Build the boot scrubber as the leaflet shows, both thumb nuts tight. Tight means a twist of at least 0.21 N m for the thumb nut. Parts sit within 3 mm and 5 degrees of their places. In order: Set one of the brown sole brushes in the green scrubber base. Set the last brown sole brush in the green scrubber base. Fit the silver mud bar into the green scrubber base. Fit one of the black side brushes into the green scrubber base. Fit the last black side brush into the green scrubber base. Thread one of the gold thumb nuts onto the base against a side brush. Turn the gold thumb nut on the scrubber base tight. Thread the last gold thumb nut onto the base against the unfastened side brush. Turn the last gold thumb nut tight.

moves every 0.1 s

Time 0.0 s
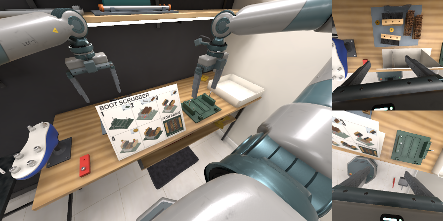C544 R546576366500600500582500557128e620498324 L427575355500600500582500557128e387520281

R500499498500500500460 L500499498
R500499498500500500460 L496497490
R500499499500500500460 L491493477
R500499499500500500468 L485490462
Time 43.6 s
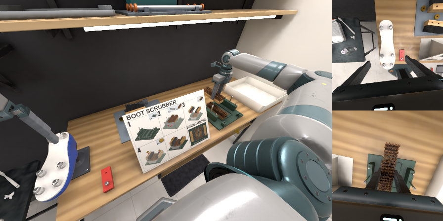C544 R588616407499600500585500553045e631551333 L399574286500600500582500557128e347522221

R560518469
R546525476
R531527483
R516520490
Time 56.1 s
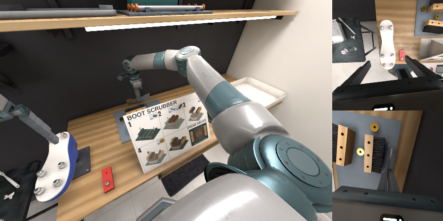C544 R451623410500600501452499588005e524541371 L400575286500600500582500557128e348522221

R560460507
R568472509499499500500e561485504
R573481509e562489502
R574487509e563493499
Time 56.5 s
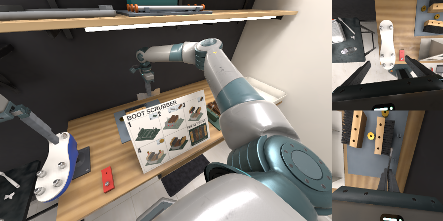C544 R471615414499600500452499588005e543534372 L400575286500600500582500557128e347522220

R575490509e561497497
R574491508e560499494
R575492508e558501492
R575493506500499499500e558502489
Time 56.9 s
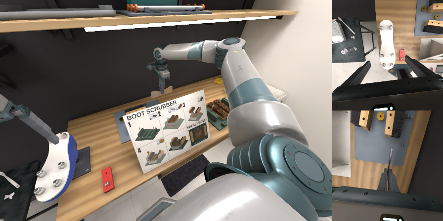C544 R495612417499600500452499587005e564533371 L400575286500600500582500557128e347522220

R575493504e556502487
R574493500e557504484
R574492496e557504481
R574492492500499500500e558507478
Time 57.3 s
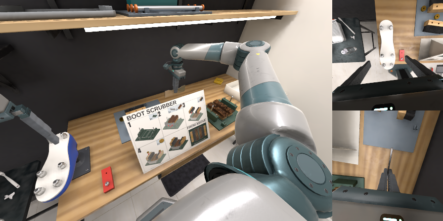C544 R518611418500600501451499587005e583534366 L399575286500600500582500557128e347522220

R574492489e557506475
R573493484
R572492480
R571493476
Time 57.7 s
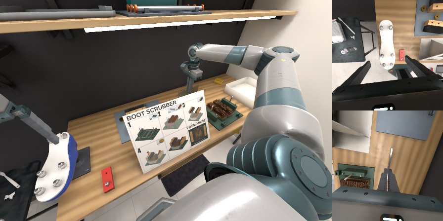C544 R538609414499600501450499587005e603537357 L399575286500600500582500557128e347523221

R569492472
R568492469499499500500
R566492466
R565493463
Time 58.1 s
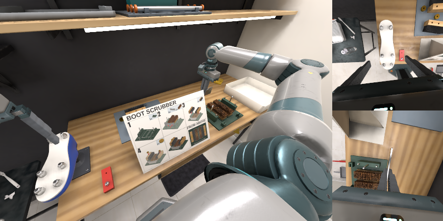C544 R563607404499600501449499586005e620544344 L399575286500600500582500557128e347523221

R564493461
R563493459
R563494458500499499500e535531451
R562497458e532536449
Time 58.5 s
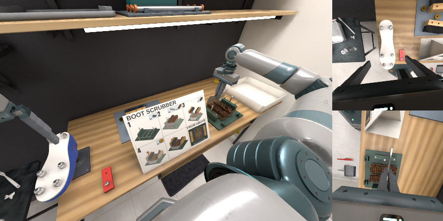C544 R583606392499600501449499586005e634553328 L399575286500600500582500557128e347523221

R562502459e528534449
R559512460e526525447
R556523463e524514446
R548537468
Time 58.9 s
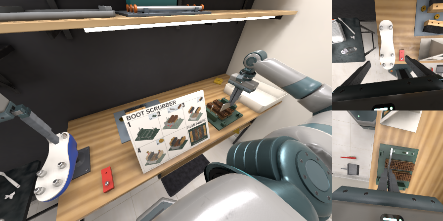C544 R602611381499600501449499586005e643562311 L399575286500600500582500557128e346523221

R538546474
R525547483
R514540490
R506526495500499500500
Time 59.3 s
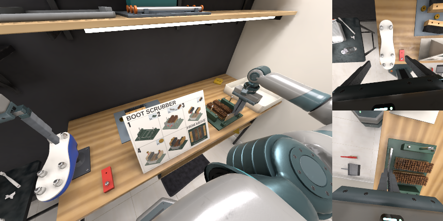C544 R609625376500600500448500586005e647564300 L399575286500600500582500557128e346523221

hold
hold
hold
hold
hold
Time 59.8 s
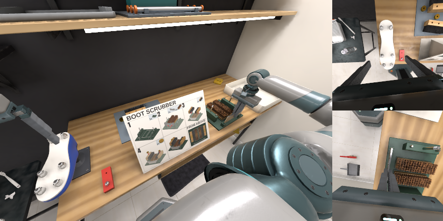C544 R610628375500600500448500585005e648564299 L399575286500600500582500557128e346523221

hold
hold
R499497498
R498497498
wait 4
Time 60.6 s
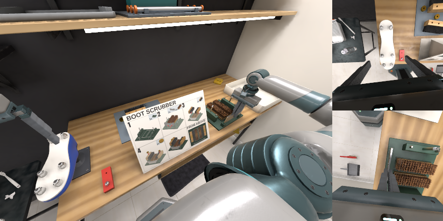C544 R610628375500600500448500585005e648564299 L399575286500600500582500557128e346523221

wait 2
R499497500498500503500
R498497502497500505500
R498499502497500505500e498502506
R498502501498501503500
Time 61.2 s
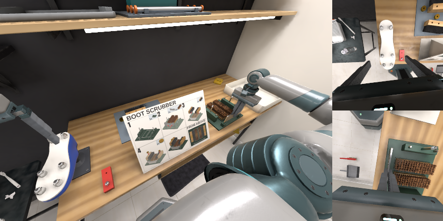C544 R609628376496600498448500585005e647564300 L399575286500600500582500557128e346523221

R499502499
R500501498500502500500
R501501497500502500500
R502502497500503500500
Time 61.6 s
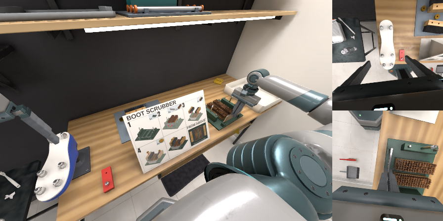C544 R609629376496600498449500586005e647565300 L399575286500600500582500557128e347523221

R503503499500502499500
R504503501501500498500
R503503500501499497500
R502502499501498498500
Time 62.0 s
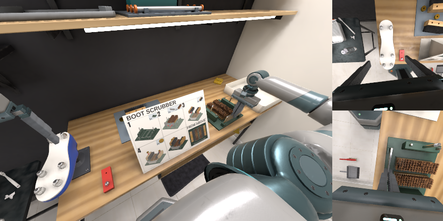C544 R610630376496600498449500586005e647565300 L399575286500600500582500557128e347523221

R502501498501497498500
R502502497
R500507497
R498510498502500497500
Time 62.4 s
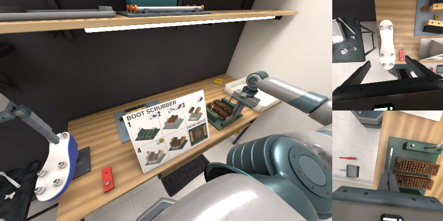C544 R610632376498600499448500585005e648564300 L399575286500600500582500557128e347523221

R498512498
R498512498e499502502
R499508498e499503502
hold
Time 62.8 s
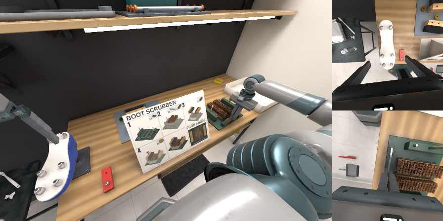C544 R610636376500600500448500585005e648565299 L399575286500600500582500557128e346523221

hold
hold
hold
R500498499500500500500
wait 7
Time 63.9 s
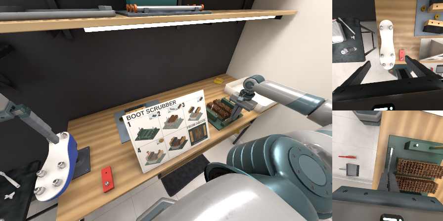C544 R610636376500600500448500585005e648565300 L399575286500600500582500557128e347523221

R500499499500500500515
hold
hold
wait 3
R499482498
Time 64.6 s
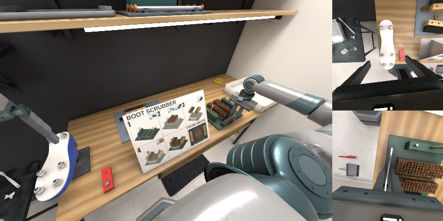C544 R610636376500600500448500585020e648565300 L399575286500600500582500557128e347523221

R500465498500500501500
R499447499e499497504
R497438501e498496508
R484441511500501500500e492493525
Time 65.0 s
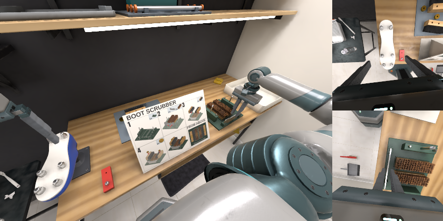C544 R610623376499600500448499585020e648564300 L399575286500600500582500557128e347523221

R470450522
R456465532500502499500
R448479538
R443490541500502500500
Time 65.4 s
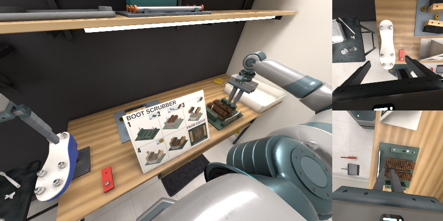C544 R599610385500600500449500586020e643559313 L399575286500600500582500557128e347523221

R442496542500502500500
R440499541500502500500
R439501539500502500500
R436503535501503501500
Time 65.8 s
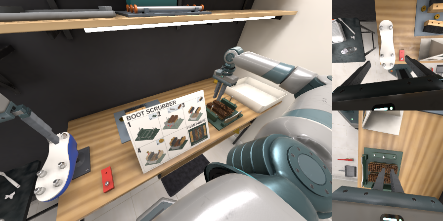C544 R580610398500600499451501587020e632551332 L399575286500600500582500557128e347523221

R434504530501503501540
R432504524501503501540
R430504517501502500540e455485542
R428504508501502500522e454485539
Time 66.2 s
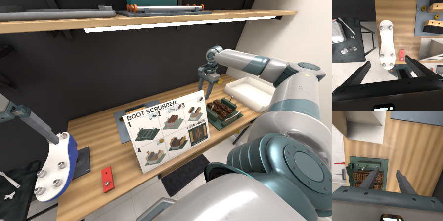C544 R559612407499600499454500589065e619546346 L399575286500600500582500557128e347523221

R428504501501503500500
R428504492
R429504485500503501500
R431505477
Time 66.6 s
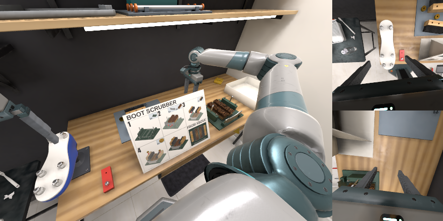C544 R536613406500600500457500590078e606542356 L399574286500600500582500557128e347522221

R432504472500503501500e460492523
R434504467e460491521
R436504463500503500500
R437504460
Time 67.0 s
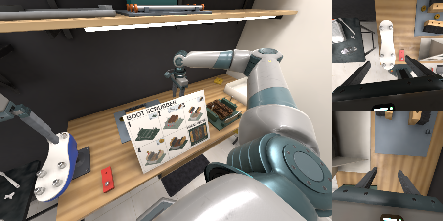C544 R515615397500600500459500591078e593539363 L399575286500600500582500557128e347522221

R438504459500503500500
R438504460
R438505460500502501500e447495517
R438505460500502501500
